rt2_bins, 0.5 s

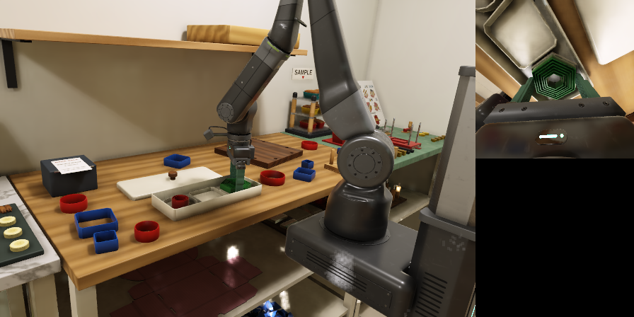R 401 86 891, 0 0 -100, 86 -51 0, 81. Base. Camera -310 741 1270, 70 -65 -30, -66 -75 6

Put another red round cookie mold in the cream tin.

0 128 129 128 128 128 128 32 128 128 128
